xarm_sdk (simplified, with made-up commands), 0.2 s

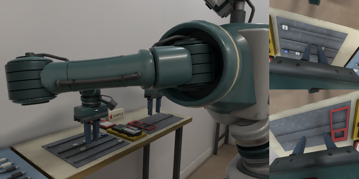R 424 -195 59, 0 0 -100, 0 100 0, 55. L 409 198 43, 0 -1 -100, 0 100 -1, 21. Base. Camera -149 642 341, 63 -76 -17, -76 -65 2
right.set_servo_cartesian([424.3, -194.7, 58.6, 179.8, 0.1, -179.7])
right.set_gripper_position(426)
left.set_servo_cartesian([409.2, 198.4, 42.8, -179.5, 0.0, 179.9])
left.set_gripper_position(163)
base.move(0.0, 0.0, 0.0)

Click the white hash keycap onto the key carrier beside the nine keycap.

right.set_servo_cartesian([424.4, -194.8, 58.7, 179.8, 0.1, -179.7])
left.set_servo_cartesian([412.8, 228.5, 34.8, -179.7, 0.0, 179.9])
base.move(-0.2, -0.1, 0.0)
